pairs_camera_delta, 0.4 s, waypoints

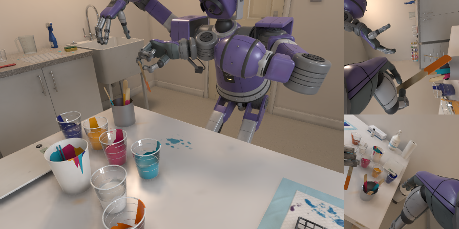R -211 -290 895, 5 89 46, -62 39 -69, 96, tips 15 -12 123, 21 106 124, 4 106 125, -13 107 122. L -105 -153 749, -77 59 -24, 62 60 -50, 6, tips 18 -32 107, 19 -60 108, 6 -45 63, -10 -42 56. Camera 1277, -5 -89 -46

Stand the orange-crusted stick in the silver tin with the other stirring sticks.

R: position x=+0 y=+0 z=+0 | L: position x=-21 y=-28 z=+13 rotation rx=-12.0 ry=+3.6 rz=+12.4 grip=-6 thumb thumb_x=+0 thumb_y=-7 thumb_z=-4 index index_x=+0 index_y=+8 index_z=-4 middle middle_x=+0 middle_y=+0 middle_z=+0 ring ring_x=+0 ring_y=+0 ring_z=+0
